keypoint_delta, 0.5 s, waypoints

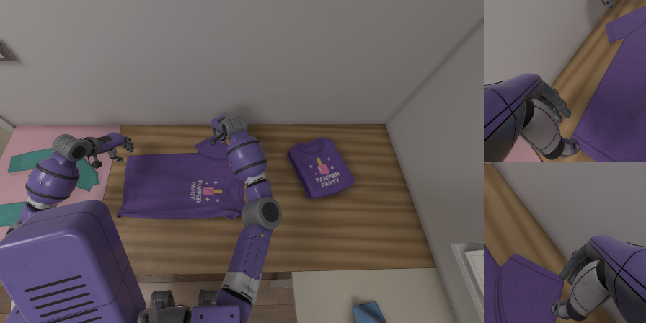R -70 833 541, -1 100 1, -46 -1 89, 34, tips 15 22 125, 21 71 125, 4 71 125, -12 72 122. L -437 837 457, 1 100 2, -50 2 -86, 34, tips 15 -22 124, 21 -71 125, 4 -71 125, -12 -72 122. Base. Camera 903, 3 89 46, 100 -3 0

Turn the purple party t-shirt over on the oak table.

R501542522501500507499499496t500500499i500500500m500500500r500501500 L504538505501499504502499493t500500500i500500500m500500500r500499500 B500500500
